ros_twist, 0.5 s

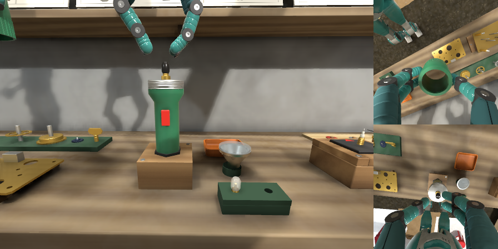R 446 36 209, 1 1 -100, 15 -99 -1, 24, tips 0 -21 146, 12 20 147, -12 20 147. L 402 239 248, 0 0 -100, 52 85 0, 51, tips 0 35 145, 12 -33 147, -12 -33 146. Base. Head 0 14. Camera 188 0 154, 97 0 -24, 0 -100 0

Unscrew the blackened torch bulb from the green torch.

right_twist: {linear: {x: -0.002, y: -0.001, z: -0.049}, angular: {x: 0.01, y: 0.00, z: 0.00}}
right_gripper: {position: 0.024}
right_thumb: {thumb_x: 0.000, thumb_y: 0.000, thumb_z: 0.000}
right_index: {index_x: 0.000, index_y: 0.000, index_z: 0.000}
right_middle: {middle_x: 0.000, middle_y: 0.000, middle_z: 0.000}
left_twist: {linear: {x: 0.000, y: 0.000, z: 0.000}, angular: {x: 0.00, y: 0.00, z: 0.00}}
left_gripper: {position: 0.036}
left_thumb: {thumb_x: 0.000, thumb_y: 0.000, thumb_z: 0.000}
left_index: {index_x: 0.000, index_y: 0.000, index_z: 0.000}
left_middle: {middle_x: 0.000, middle_y: 0.000, middle_z: 0.000}
cmd_vel: {linear: {x: 0.000, y: 0.000}, angular: {z: 0.000}}
head: {pan: 0.00, tilt: 0.00}
